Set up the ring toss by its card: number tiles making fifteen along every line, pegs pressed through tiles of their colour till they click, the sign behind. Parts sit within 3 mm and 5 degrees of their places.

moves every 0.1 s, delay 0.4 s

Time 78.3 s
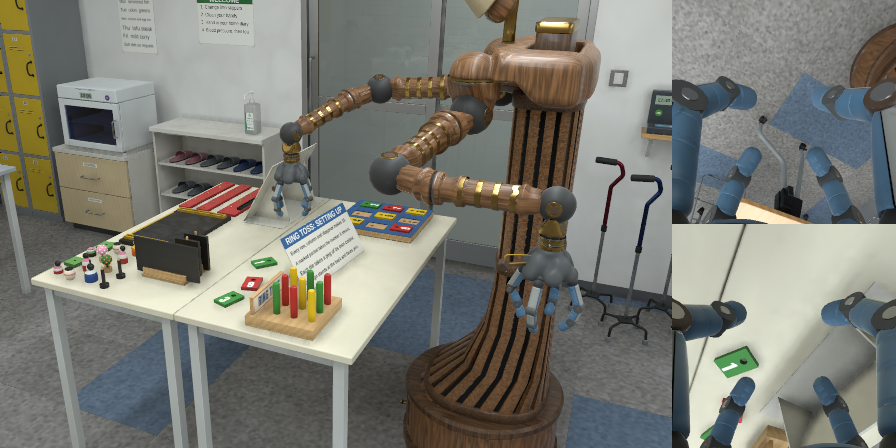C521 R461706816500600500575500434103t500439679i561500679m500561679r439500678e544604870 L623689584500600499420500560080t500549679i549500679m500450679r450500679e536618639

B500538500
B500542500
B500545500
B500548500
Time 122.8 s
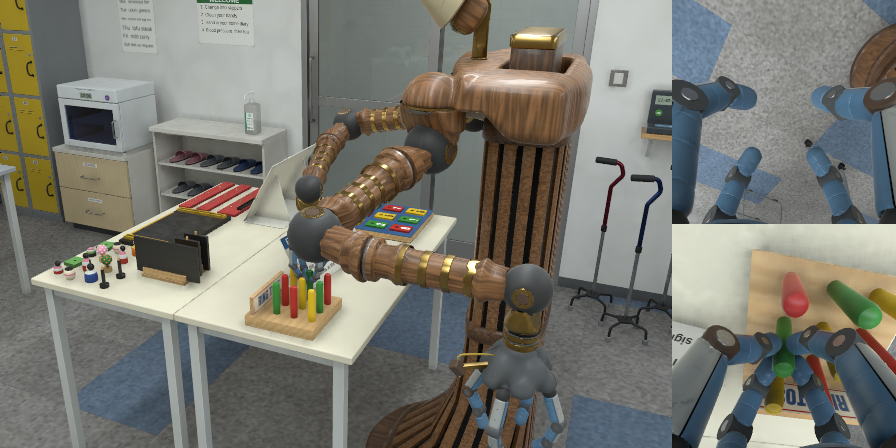C521 R482719699500600500415500447015t500483678i517500678m500518678r481500678e514622795 L579690483500600500420500560080t500549679i549500679m500450679r450500679e493618540

R512458527e514475527
R518464541e524477537
R523473551e534481545
R524485557e541485547
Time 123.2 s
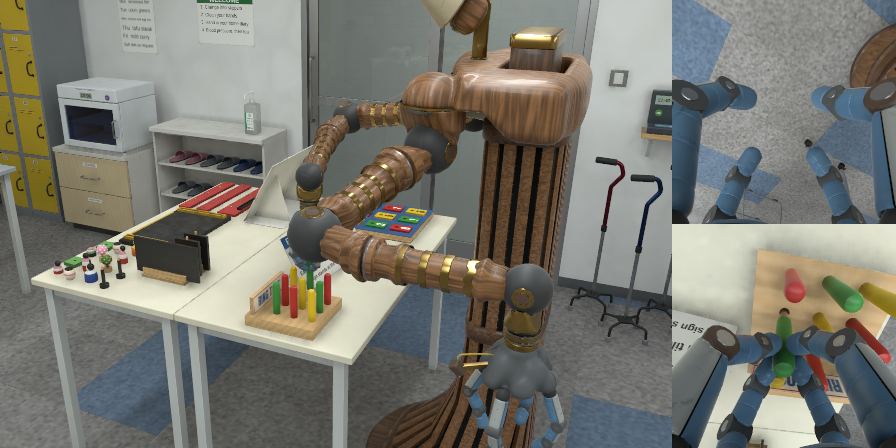C521 R483705701500600500415500447015t500483678i517500678m500518678r482500678e515612800 L579690483500600500420500560080t500549679i549500679m500450679r450500679e493618540

R525495559e545490544
R524499559e550494543
R523499559e552492538
R523500560e555490535
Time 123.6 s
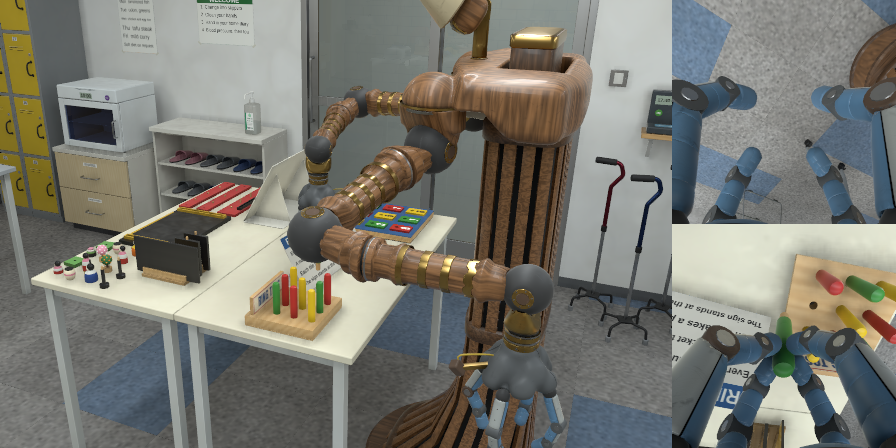C521 R491691719499600500415499447015t500483678i517500678m500518678r482500678e530603819 L579690483500600500420500560080t500549679i549500679m500450679r450500679e493618540

R522500560e557490531
R521500559e560491528
R520499560e560489523
R520500560e559490518
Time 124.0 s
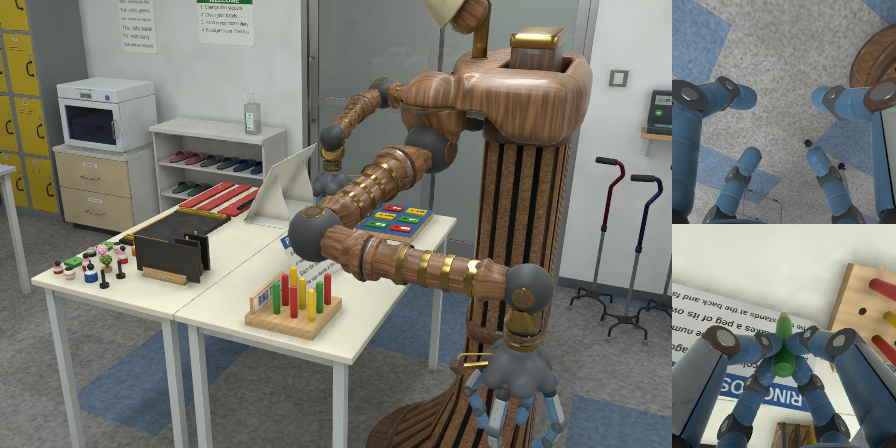C521 R501690745500600500415499447015t500483678i517500678m500518678r482500678e555599837 L579689483500600500420500560080t500549679i549500679m500450679r450500679e493618540

R519500559e556490513
R518500560e554490509
R517499561e550490505
R516500560e547490503
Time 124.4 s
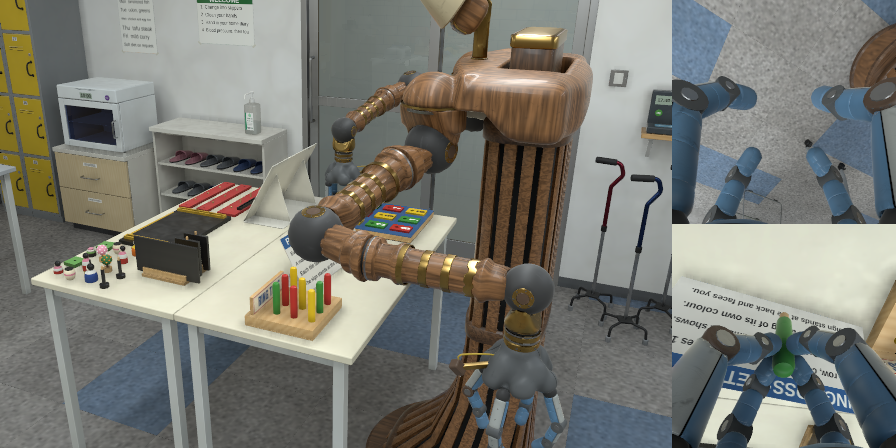C521 R510690771500600500415500447015t500483678i517500678m500518678r482500678e583595847 L579690483500600500420500560080t500549679i549500679m500450679r450500679e493618540

R516500561
R515500561
R514499561e535495498
R514499561e529495497
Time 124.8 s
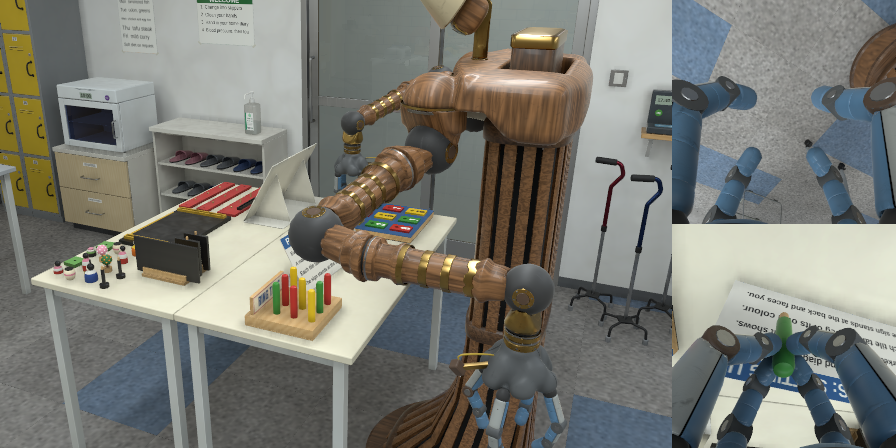C521 R518690798500600500415500447015t500483678i517500678m500518678r482500678e606591850 L579690483500600500420500560080t500549679i549500679m500450679r450500679e493618540

R513500561e524497497
R512500560e518500497
R512499561e513502498
R511499562e511502498
